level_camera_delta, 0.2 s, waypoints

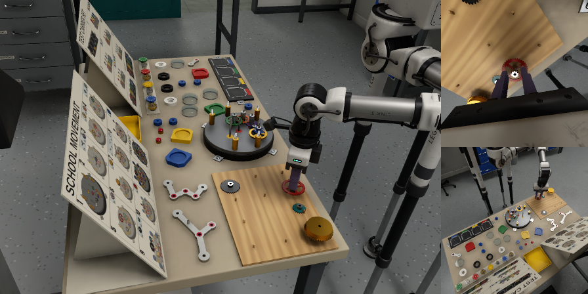R 209 653 730, 0 100 1, 32 -1 95, 27. Base. Camera 702, 3 61 79, 100 -4 0

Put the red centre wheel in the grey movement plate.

R500506500500500500500 B500500500
